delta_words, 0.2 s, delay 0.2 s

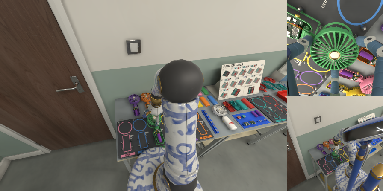R 74 654 408, 0 100 1, -20 -1 98, 90, tips 0 -54 147, 45 25 147, -46 26 146. Base. Camera 730, 0 73 69, 100 0 0

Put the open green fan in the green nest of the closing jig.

R left 1 down 9 away 2 tipnear 1 tipleft 1 close 15t500516498i478487496m523488496 B500500500
